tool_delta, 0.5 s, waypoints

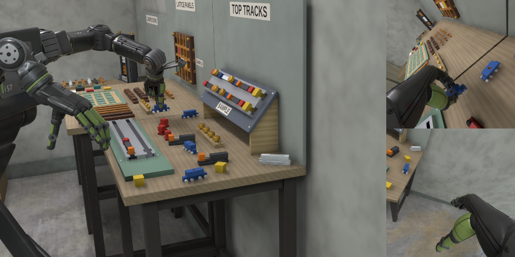R -262 310 1004, 0 100 0, 100 0 -6, 96, tips 15 -12 123, 21 106 124, 4 106 125, -13 107 122, -28 104 102. L -155 447 1897, 0 100 2, 16 2 -99, 15, tips 16 -32 124, 23 -62 125, 7 -62 126, -10 -40 60, -21 -39 54. Base. Camera 516, -2 28 96, 100 6 0

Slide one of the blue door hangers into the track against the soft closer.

R499500500500500501500 L471616467500501532486t502480493i499510497m499511495r500499496l500499498 B500500500
